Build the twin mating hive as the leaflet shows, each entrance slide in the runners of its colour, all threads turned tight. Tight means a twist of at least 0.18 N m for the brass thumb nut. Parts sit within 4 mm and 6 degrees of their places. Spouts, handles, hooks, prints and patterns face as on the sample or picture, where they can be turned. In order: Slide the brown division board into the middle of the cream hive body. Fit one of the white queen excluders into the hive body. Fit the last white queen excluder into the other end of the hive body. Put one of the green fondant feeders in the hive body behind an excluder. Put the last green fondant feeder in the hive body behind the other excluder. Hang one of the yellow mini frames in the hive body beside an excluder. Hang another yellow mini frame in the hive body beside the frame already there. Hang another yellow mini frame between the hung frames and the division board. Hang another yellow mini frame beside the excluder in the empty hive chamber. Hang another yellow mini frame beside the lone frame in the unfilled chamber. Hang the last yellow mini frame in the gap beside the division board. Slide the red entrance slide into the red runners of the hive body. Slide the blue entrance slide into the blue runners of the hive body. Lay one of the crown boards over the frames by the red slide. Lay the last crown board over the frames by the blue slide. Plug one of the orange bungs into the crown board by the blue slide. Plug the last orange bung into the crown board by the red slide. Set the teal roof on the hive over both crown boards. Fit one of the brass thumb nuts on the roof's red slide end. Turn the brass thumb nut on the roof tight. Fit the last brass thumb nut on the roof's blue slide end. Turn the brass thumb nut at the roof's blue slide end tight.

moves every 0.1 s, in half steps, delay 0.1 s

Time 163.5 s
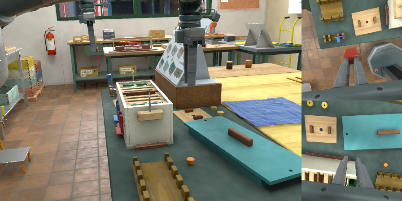C517 R531560469500600500518500402022e501474391 L433546579505600502518501402012e353483614

R498498497500500500500 L486506356497500502500e586454486
L493506356e602444479
L502506354497500502500e623444471
L509508354e638440458
L517508355497500502500e648444448
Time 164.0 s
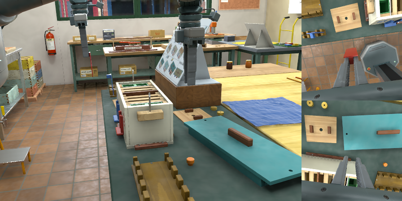C517 R530560469500600500518500402022e501474391 L431547547503600502518501402012e378470608

L527506358e656446432
L535506359497500502500e658452418
R499498498 L544506361e655460407
L552506365e648472398
L560506369e637480393
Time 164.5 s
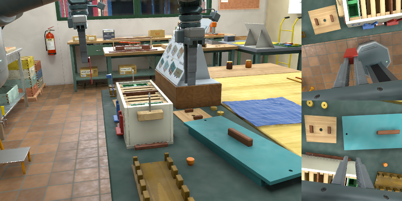C517 R531560469500600500518500402022e501474391 L437548520502600502518501402012e405460595

L565506372496500501500e625490390
L568506373e613496391
L570506376e602502389
L570506376498500501500e595506387
L571508378e587512386
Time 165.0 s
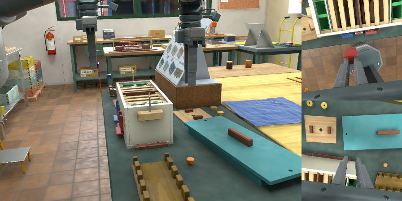C517 R531560469500600500518500402022e501474391 L453550491500600501518501402012e435457566

L567520388
L558538410
L549546441
L543536473
L532522496
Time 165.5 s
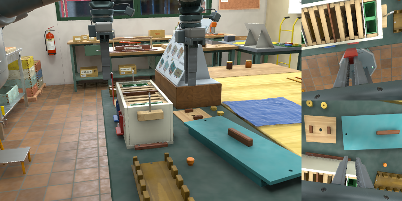C517 R531560469500600500518500402022e501474391 L466556471499600501518501402012e448462548

hold
hold
hold
hold
hold
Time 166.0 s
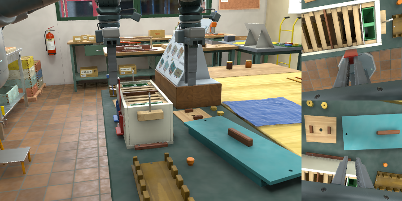C517 R531560469500600500518500402022e501474391 L469558471500600500518500402012e449464548

hold
R496498505 L497498502
L496498505
hold
hold
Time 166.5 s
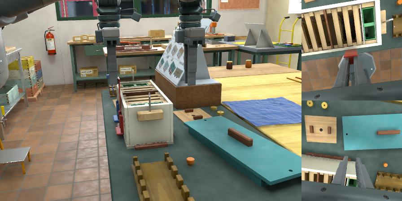C517 R531560470500600500518500402022e501474391 L469558471500600500518500402012e449464549

hold
L497500500
hold
L497506500
L500514500499500498500
L500522500
L500526500
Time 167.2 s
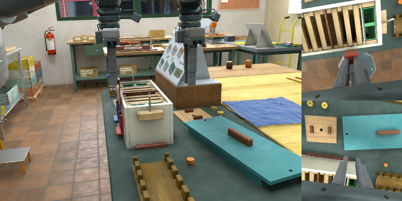C517 R531560470500600500518500402022e501474391 L469560471500600500518500402012e449465549

L498526501
L497528500
L497538500
L497550500
L498554501
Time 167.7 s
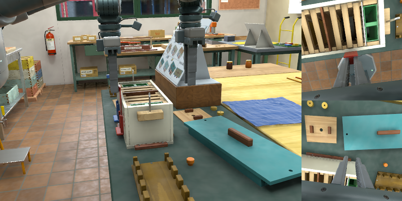C517 R531560470500600500518500402022e501474391 L470567471500600500518500402012e451470548

L498550501e512532493
L497538500
L496528501
L496516501
hold
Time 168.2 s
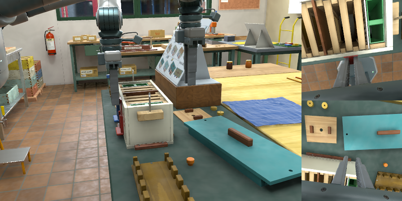C517 R531560470500600500518500402022e501474391 L470576471500600500518500402012e453475547

hold
L498500501500500500515
hold
hold
hold
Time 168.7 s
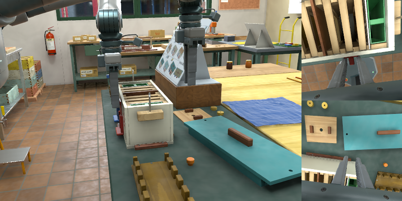C517 R531560470500600500518500402022e501474391 L470577471500600500518500402027e453475547

hold
L497488500
L496474501
L496450511
L493432525
L487434557
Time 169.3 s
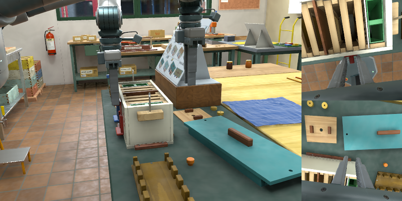C517 R531560470500600500518500402022e501474391 L470572472500600500518500402027e451471549

L479452593500500500508
L472474620e433486607
L472488633e423494614
L470496634502500499500e417502614
L472498633e412508610
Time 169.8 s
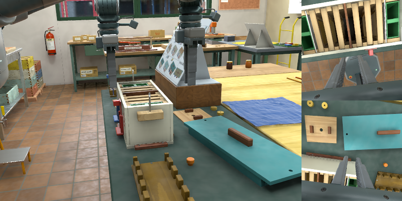C517 R531560470500600500518500402022e501474391 L466564490501600499518499402035e440467566

L472498633502500499500e407512603
L472498633e401512598
L472498633
L470498631
L472496630502500499500
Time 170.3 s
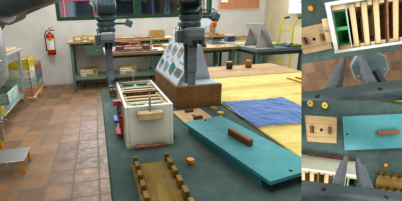C517 R531560470500600500518500402022e501474391 L460564522502600499518499402035e414470593

L470498631e388522571
L473498632
L473498632
L473496632
L472496630e397528539
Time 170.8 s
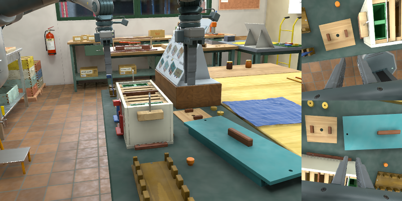C517 R531560470500600500518500402022e501474391 L455564548502600499518499402035e394474605

L472496630502498499500e401526531
L472498630e411528524
L472498630e417528519
L472498630
L475510621
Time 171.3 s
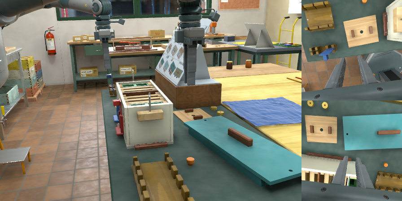C517 R530560470500600500518500402022e501474391 L449564580503600499519499402035e367482613

L477526607
L485536574504500499500
L491538539
L497524512
L497512500
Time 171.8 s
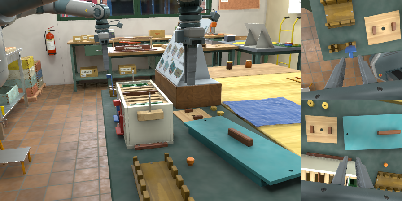C517 R531560470500600500518500402022e501474391 L445570598503600500519500402035e361487614

hold
hold
hold
hold
L500498497
hold
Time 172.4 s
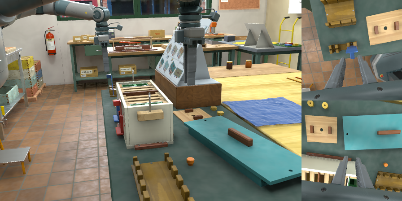C517 R531560470500600500518500402022e501474391 L445571598503600501519500402035e360488614

L502496493
hold
hold
hold
L499500498
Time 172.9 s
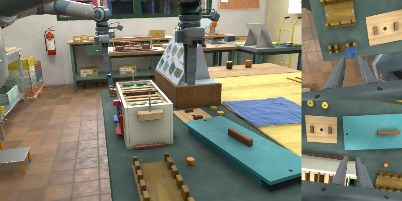C517 R531560470500600500518500402022e501474391 L445571598503600501519500402035e361488614

L499506498499500498500
L500516497499500496500
L500532497
L500542497500502497500
L498542497
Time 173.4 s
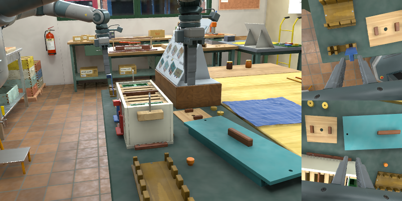C517 R530560470500600500518500402022e501474391 L446576598505600500519500402035e361489615

L499532498
L498518497
hold
hold
hold
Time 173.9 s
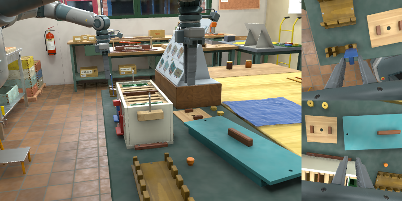C517 R531560470500600500518500402022e501474391 L446580598505600501518500402035e361491615

L499498498500500500473
hold
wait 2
L499496498
L499484498500500500495
L499470498
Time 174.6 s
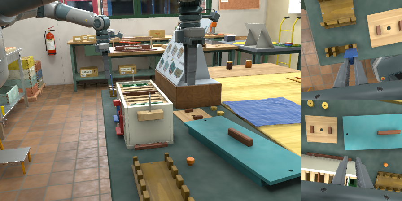C517 R531560470500600500518500402022e501474391 L446580598505600500518500402012e361491615

L499448496
L498430494
L497416482
L492416466
L489430431e509470496
